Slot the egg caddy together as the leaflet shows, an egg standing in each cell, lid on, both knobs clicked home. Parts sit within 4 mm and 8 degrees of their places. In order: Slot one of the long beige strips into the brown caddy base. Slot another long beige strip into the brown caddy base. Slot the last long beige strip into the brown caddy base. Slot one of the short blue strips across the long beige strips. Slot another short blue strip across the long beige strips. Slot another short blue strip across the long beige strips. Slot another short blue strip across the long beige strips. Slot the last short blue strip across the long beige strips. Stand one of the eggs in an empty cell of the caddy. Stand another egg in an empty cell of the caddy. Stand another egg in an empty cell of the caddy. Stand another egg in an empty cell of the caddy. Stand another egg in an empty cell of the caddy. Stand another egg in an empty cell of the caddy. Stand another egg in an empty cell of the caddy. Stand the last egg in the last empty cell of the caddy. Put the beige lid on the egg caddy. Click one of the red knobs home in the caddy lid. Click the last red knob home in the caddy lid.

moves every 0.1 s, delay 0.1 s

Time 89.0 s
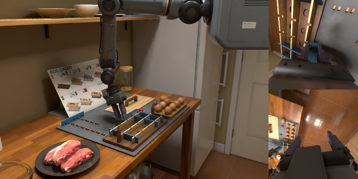C517 R634527605500600500600500494094e685417557 L485620529531593479419537545029e476481524

L500493499503508500500
L500498497504512500500
L499498497506515501500e501495495
L498498497507517501500
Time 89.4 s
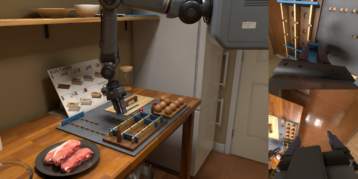C517 R634527605500600500600500494094e685417557 L485615528528594479425535556029e477476523

L498498497507517501500
L499498497506517501500
L499498497507517502500
L499499497507517501500
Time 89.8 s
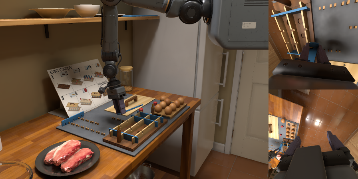C517 R634527605500600500600500494094e685418557 L484614527521596483444526579029e477472522

L499499497506517501500
L499500497507517501500
L498500497507517501500
L499500497507517501500
